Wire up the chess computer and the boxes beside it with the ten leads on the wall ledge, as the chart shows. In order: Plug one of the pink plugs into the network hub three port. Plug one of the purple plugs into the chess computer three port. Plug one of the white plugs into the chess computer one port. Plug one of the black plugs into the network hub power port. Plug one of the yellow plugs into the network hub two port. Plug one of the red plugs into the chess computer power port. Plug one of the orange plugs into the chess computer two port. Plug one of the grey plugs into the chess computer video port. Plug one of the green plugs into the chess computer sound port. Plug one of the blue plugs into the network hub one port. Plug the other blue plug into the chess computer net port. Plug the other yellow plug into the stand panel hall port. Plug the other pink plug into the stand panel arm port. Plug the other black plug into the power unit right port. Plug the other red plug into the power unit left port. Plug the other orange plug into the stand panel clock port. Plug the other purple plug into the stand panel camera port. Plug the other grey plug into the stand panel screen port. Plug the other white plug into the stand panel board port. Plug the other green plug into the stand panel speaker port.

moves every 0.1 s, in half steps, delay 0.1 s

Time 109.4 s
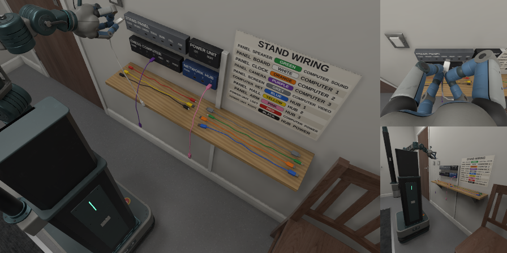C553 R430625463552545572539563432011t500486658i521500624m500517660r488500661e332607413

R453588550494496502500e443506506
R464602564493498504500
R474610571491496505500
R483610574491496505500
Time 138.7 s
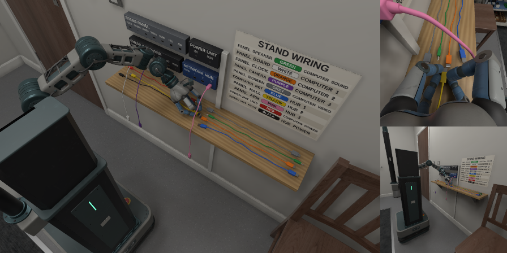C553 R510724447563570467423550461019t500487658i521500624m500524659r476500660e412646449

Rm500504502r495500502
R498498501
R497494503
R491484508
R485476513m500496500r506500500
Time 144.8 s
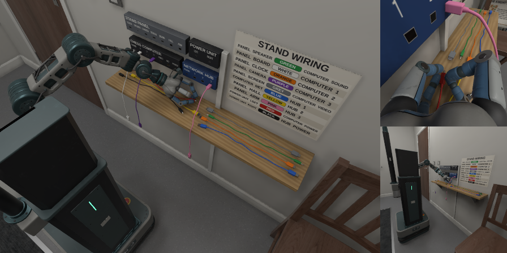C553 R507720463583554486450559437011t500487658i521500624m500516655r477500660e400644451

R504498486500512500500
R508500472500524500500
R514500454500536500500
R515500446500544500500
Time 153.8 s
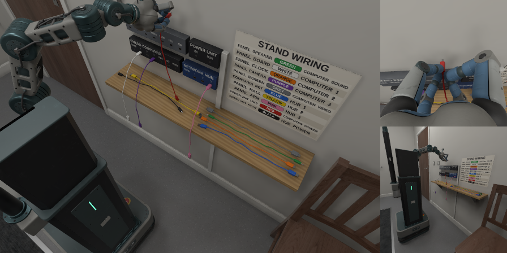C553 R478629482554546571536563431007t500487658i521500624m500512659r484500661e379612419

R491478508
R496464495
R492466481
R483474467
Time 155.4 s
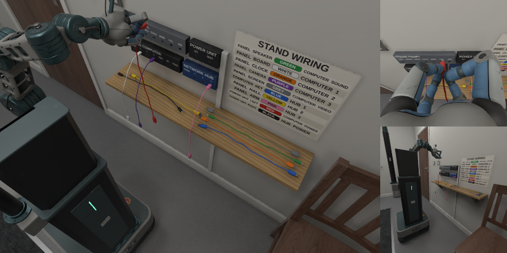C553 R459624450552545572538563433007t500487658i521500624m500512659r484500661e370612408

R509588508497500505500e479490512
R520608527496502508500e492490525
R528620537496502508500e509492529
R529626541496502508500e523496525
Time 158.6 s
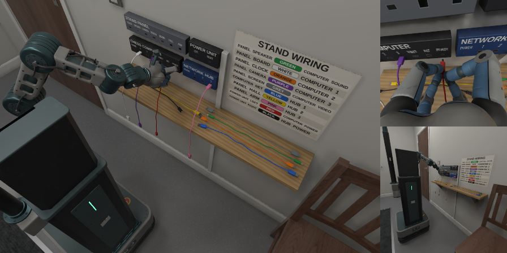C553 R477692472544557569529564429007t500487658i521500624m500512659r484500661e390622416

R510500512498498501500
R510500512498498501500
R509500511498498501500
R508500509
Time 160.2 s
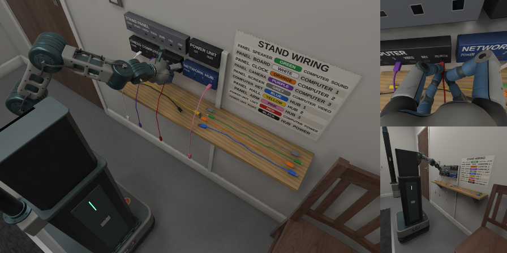C553 R481692476542559569529563428007t500487658i521500624m500512659r484500661e394623419

R506498513
R507498518
R509500521
R511500522
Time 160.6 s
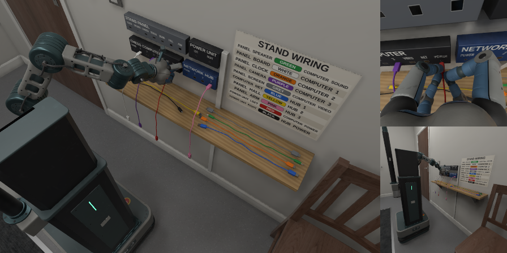C553 R481692477542560568528563428007t500486658i521500624m500512659r483500661e394623419

R511498525
R508498525
Rm500488495
hold
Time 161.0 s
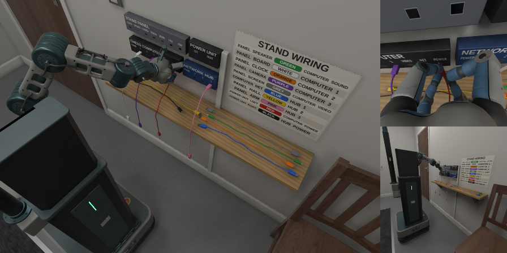C553 R483692478543559568528563428013t500486658i521500624m500518662r482500662e395624420

R496498508
R493498504
R493500501t500501499
Rt500502499
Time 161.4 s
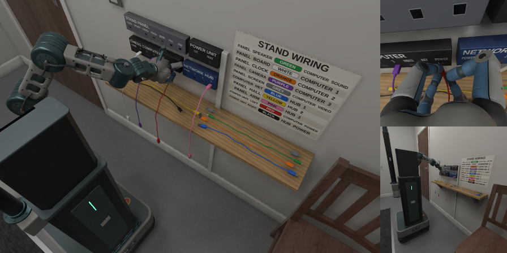C553 R482692478542559569529563428012t500486658i521500624m500517661r482500662e395623419

Rm500488495
hold
Rt500499501m500497498r501500499
Rt500498501m500506500r494500500
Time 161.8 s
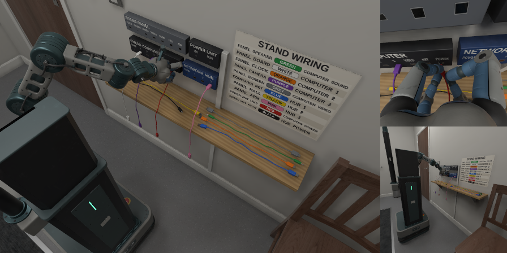C553 R481692478542559569529563428011t500487657i521500624m500517661r481500662e395623419

Rm500506500r494500500
Rm500506500r494500500
Rt500501500m500505500r497500500
Rm500504499r498500499
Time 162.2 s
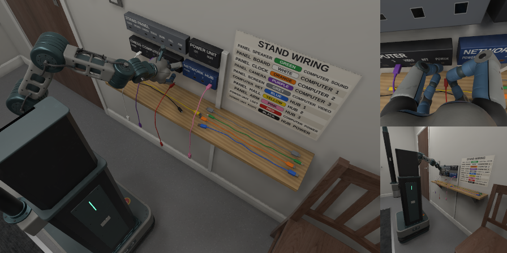C553 R482692478542559569529563428020t500486658i521500624m500524661r475500662e395623419

Rm500504499r496500499
Rm500503499r496500499
Rm500502498r497500499
Rm500500498r500500498
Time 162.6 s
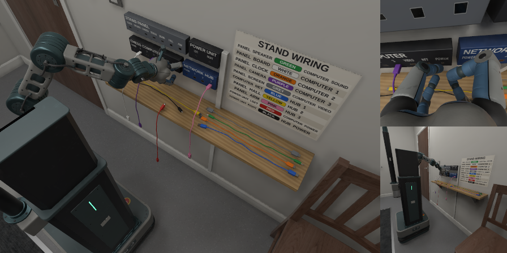C553 R482692478542559569529563428022t500486658i521500624m500527660r472500661e395623419

Rm500499498r501500498
Rr502500498
Rr502500498
Rr501500499
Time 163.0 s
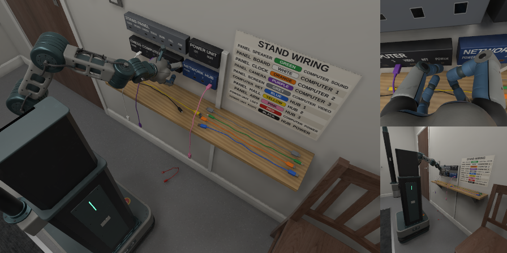C553 R482692478542559569529563428021t500486658i521500624m500527658r473500658e395623419

hold
hold
hold
hold
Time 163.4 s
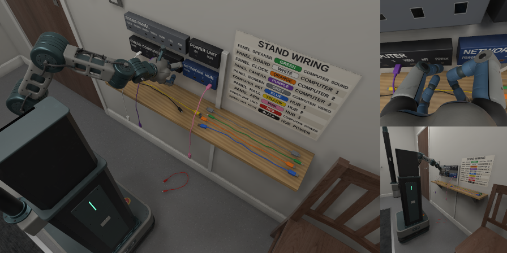C553 R482692478542559569529563428021t500486658i521500624m500526658r474500658e395623419

hold
hold
hold
hold
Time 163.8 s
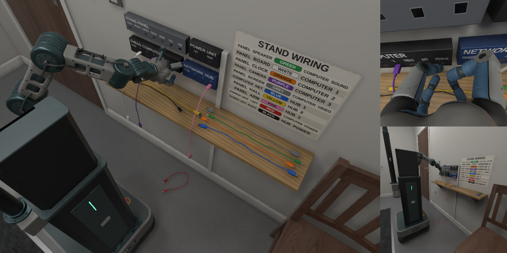C553 R482692478542559569529563428021t500486658i521500624m500526658r474500658e395623419

hold
hold
hold
hold
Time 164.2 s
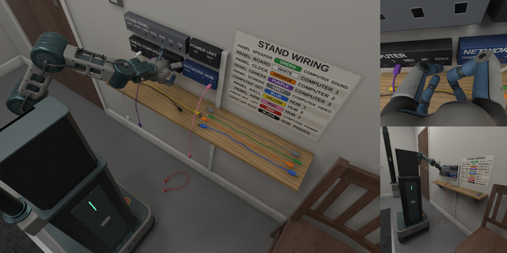C553 R482692478542559569529563428021t500486658i521500624m500526658r474500658e395623419

R494494490
R486486477
R476478465500504500500
R471476459498508501500
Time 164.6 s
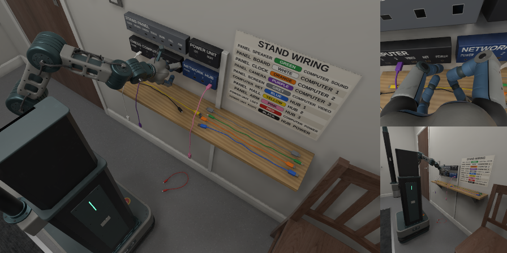C553 R479690474544559568528563428021t500486658i521500624m500526658r474500658e391621417

R471482459497516500500
R478492461496528501500
R488506473496540501500
R498520486493548501500
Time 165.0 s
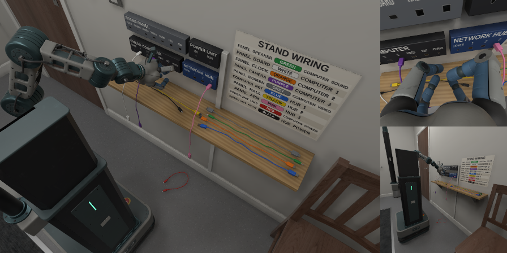C553 R474688466555560558513562423021t500487658i521500624m500527658r474500658e378616417

R505530493491552502500
R506530495491556502500
R509530495493556501500
R507530496493556501500
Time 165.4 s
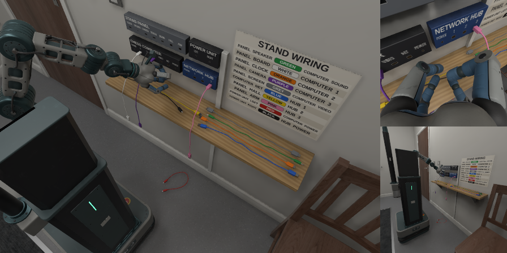C553 R476695463571564530481558421021t500487658i521500624m500527658r474500658e371615425

R509530495493556504500
R510530497493556504500
R513536497494558502500
R512542498497558503500
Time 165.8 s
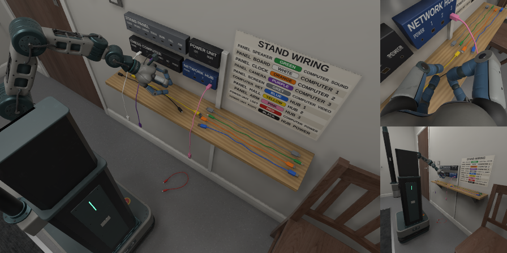C553 R478700461575566501453554430021t500487658i521500624m500527658r474500658e373619434

R513550500497556503500
R514556501497554500500
R514554504499550498500e549584574
R511546504499542498500e536590559
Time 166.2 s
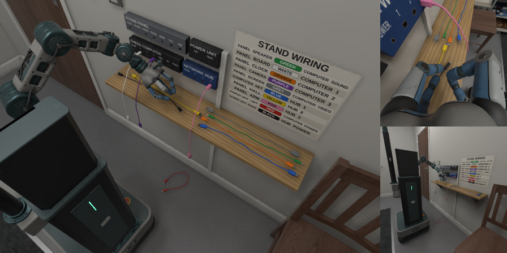C553 R481712460567567468427553457021t500487658i521500624m500527658r474500658e385636453

R505534503500530500500e527574542
R503524503500518500500e516552526
R503512500
R500504500499502498500
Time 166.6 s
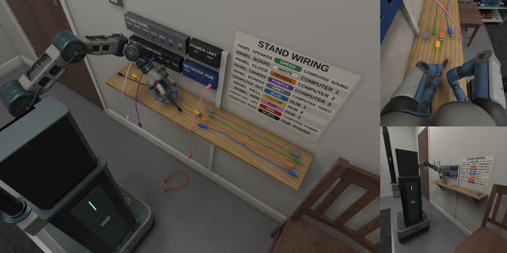C553 R482718460561567458421553469021t500487658i521500624m500527658r474500658e389647459

hold
R500500500500500500500
hold
hold
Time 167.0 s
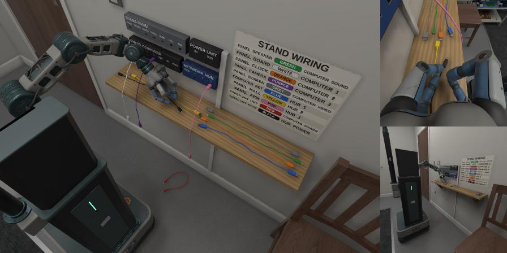C553 R482718460561567458421553469021t500487658i521500624m500527658r474500658e389647459

R511502491499504498500e510512502
R524504482499508498500e521530503
R537512472497514497500e535548507
R543516467497516497500e542556507
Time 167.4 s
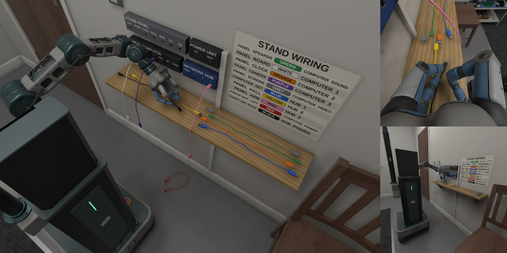C553 R486719457559566454420554473021t500487658i521500624m500527658r474500658e393653460

R534522475497512497500e534554506
R520524483499506498500e521544503
R508522494499502498500e506532501
R505518496e504526502
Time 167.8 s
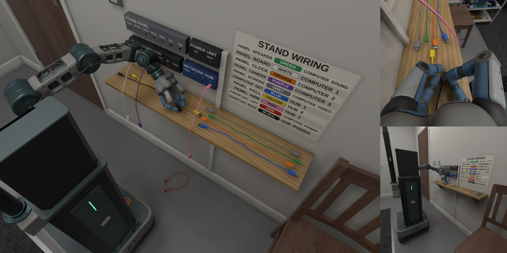C553 R491724452557565449419554477021t500487658i521500624m500527658r474500658e398662460

R502512499e501518502
R500508500e496514498
Rr498500500e496514498
Rm500503501r497500501
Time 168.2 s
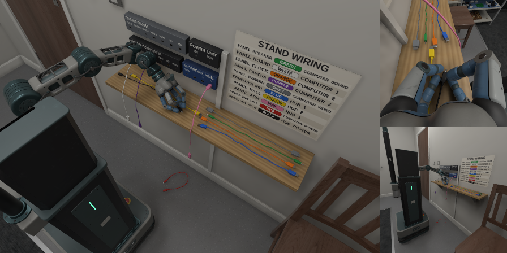C553 R492725452558564449419555477019t500487658i521500624m500524657r475500657e398666460

Rm500505502r495500502
Rm500507502r493500503
Rm500494501r506500501
R500506500m500492499r507500500
Rm500493499
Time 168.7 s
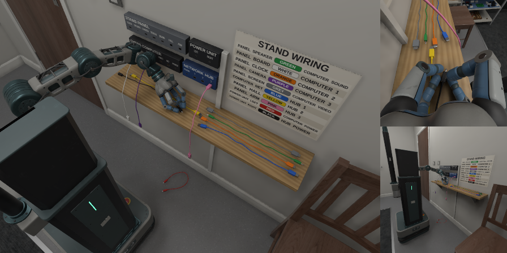C553 R492725452557564449419554477015t500487658i521500624m500521657r479500657e398666460

Rm500498500r501500501
Rr499501501
Rm500499500r499501501
Rr498501501
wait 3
R502492499
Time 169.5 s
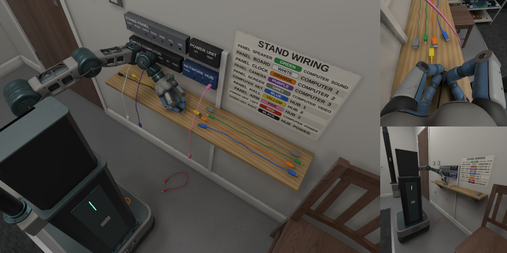C553 R492725452557564449419554477015t500487658i521500624m500520658r480500658e398666460

R502482499
R500474500m500498500r501500500
R498474501m500497500r504500499
R500484500m500497500r505499499
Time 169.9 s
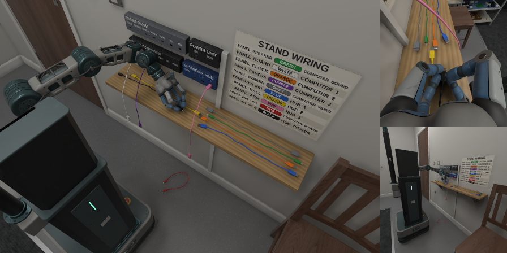C553 R492722452557564449419554477015t500487658i521500624m500520658r478500659e398664460

Rm500497500r505499499
Rm500496500r505499500
Rr505499499
hold
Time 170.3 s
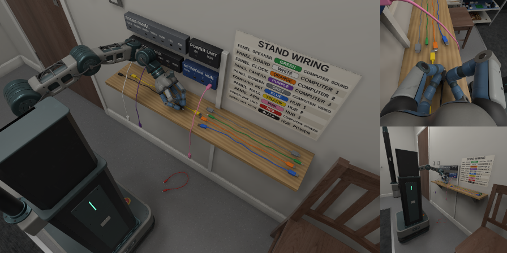C553 R492720452557564449419554477014t500487658i521500624m500519659r480500660e398663460

R509500498500496500500
R522498495500492500500
R541498487500484500500
R558500483500478500500
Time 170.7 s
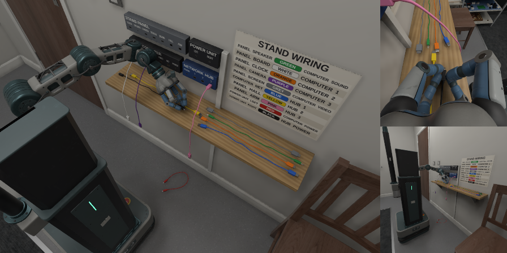C553 R495720452559564452420554474014t500487658i521500624m500519660r480500660e399663458

R564500480500474500500
R564502483502474499500
R549506487502480499500
R530510493502488499500
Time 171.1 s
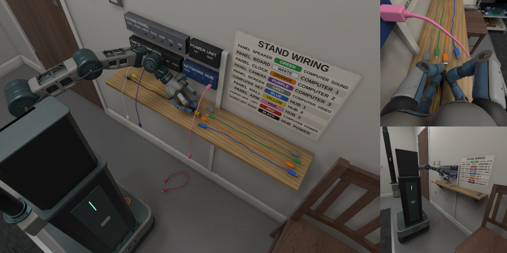C553 R508720448567564462426554460014t500487658i521500624m500519660r480500660e403662451

R514512498
R504510499500496500500
R502506499500498500500
hold
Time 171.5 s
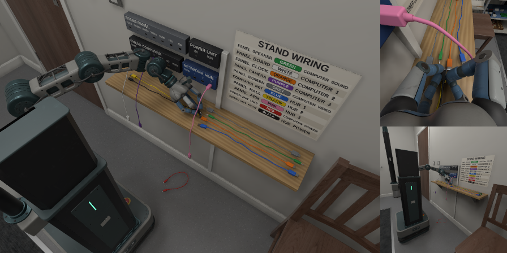C553 R511722447568564465428554458014t500487658i521500624m500519660r481500659e404663450

hold
Rm500507500r493500500
Rm500506500r494500500
Rm500506500r494500499
Rm500504499r496500499
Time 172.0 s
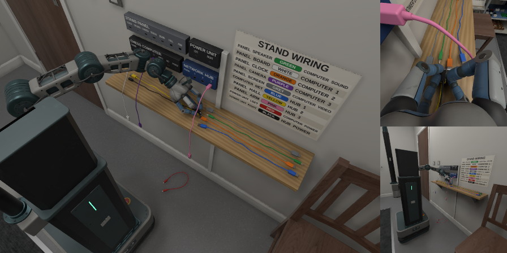C553 R511723447568564465427554457018t500487658i521500624m500524660r476500659e404663450

R498498501m500502499r498500499
Rm500501499
Rm500500499
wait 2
R497500503499502498500
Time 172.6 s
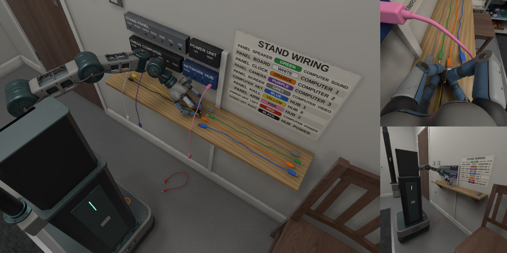C553 R511723447568564465428554457020t500487658i521500624m500526658r474500658e404663450

R492502506499506498500
R488504510499510496500
R486504509498512494500r500500499
R488502507496510495500
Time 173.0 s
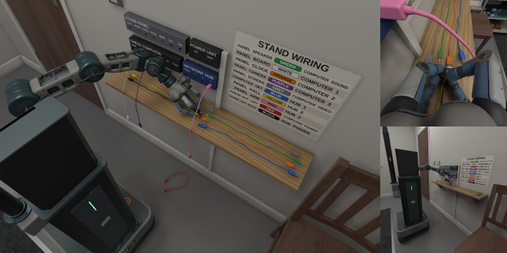C553 R510723448568563462427555460020t500487658i521500624m500526658r474500658e404665452

R490502506497508497500
hold
R498500501499502498500
hold
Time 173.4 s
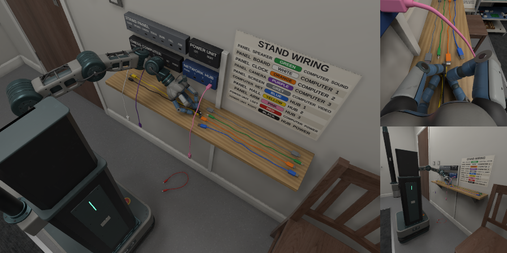C553 R508723450567560457426557463020t500487658i521500624m500526658r474500657e404667455

hold
Rm500493500r506500501
hold
Rm500493500r506500500
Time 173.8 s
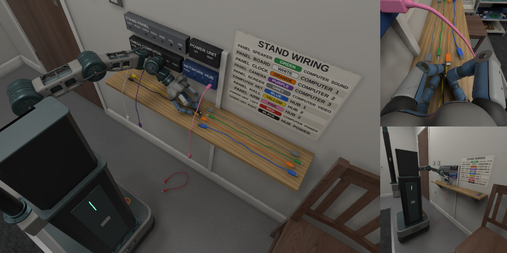C553 R508723450567560457426557463019t500487658i521500624m500525658r475500657e404667455

Rr505500500
hold
Rr502500500
hold
hold
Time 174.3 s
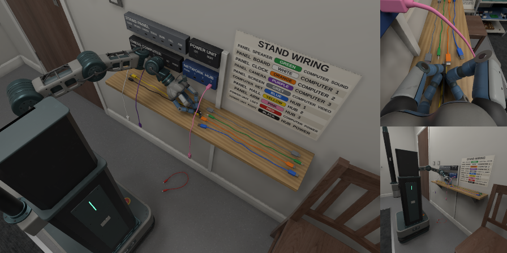C553 R508723450567560457426557463012t500487658i521500624m500518658r482500658e404667455

hold
R500504500
R500506500
hold
Rm500500499
Rm500501499r499500500
Rr498500500
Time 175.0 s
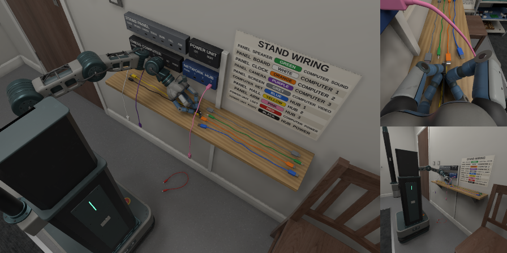C553 R508724450567560457426557463012t500487658i521500624m500518657r483500657e404667455

Rm500494500r506500500
hold
Rm500494500
Rm500494500
hold
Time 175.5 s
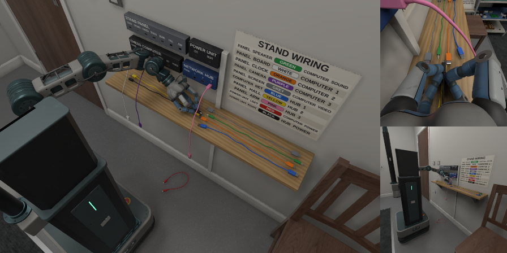C553 R508724450567560457426557463010t500487658i521500624m500515659r485500659e404667455

Rm500493499
Rm500492498
Rm500492497
hold
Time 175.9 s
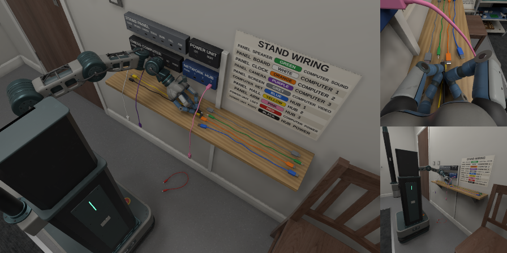C553 R508724450567560457426557463008t500487658i521500624m500514660r484500659e404667455

hold
R499498498
R497492500
R493482501
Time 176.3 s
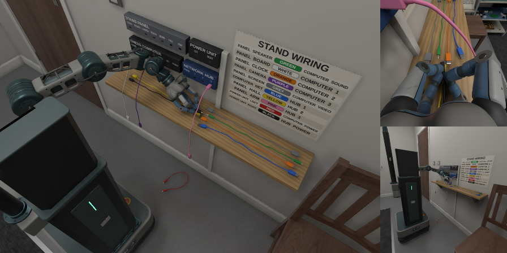C553 R508724450567560457426557463008t500487658i521500624m500514660r484500659e404667455

R487470503
R478454505500498500500
R474440506500494500500
R473420505499488498500
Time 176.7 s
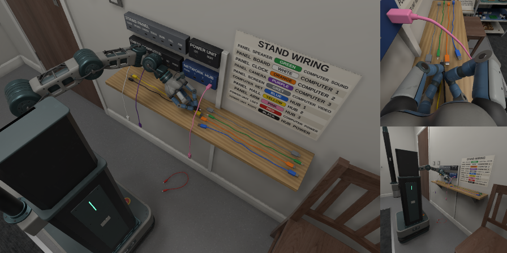C553 R505718450568560457426557463008t500487658i521500624m500514660r484500659e401663455

R476406502499480498500
R483392501499468498500
R490382498499460496500
R495376497499456496500
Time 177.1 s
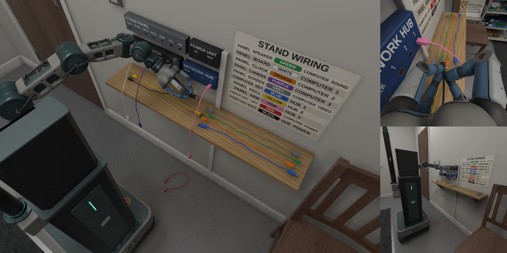C553 R500695452576559471436557449008t500487658i521500624m500514660r484500659e386646445

R497376497499454496500
R499376496501452494500
R501376494501450494500
R501378494501448494500
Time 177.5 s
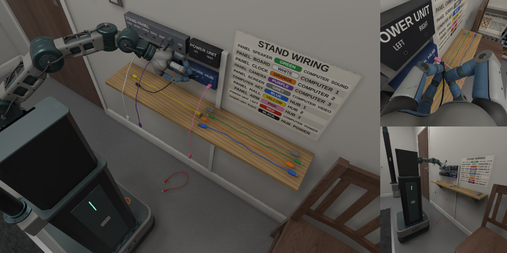C553 R500669452584555498459559430008t500487658i521500624m500513660r484500659e377632429

R500384497503446495500
R500394497503446495500
R497404500503446495500
R488422510505448496500
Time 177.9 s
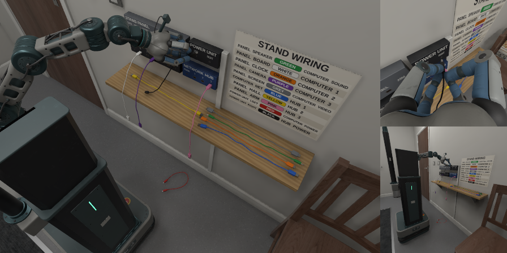C553 R499647452582552526487560421008t500487658i521500624m500513660r484500659e377626419

R475440521505452496500
R460458536503458497500
R450472547504464499500e522498489
R444480557504468499500
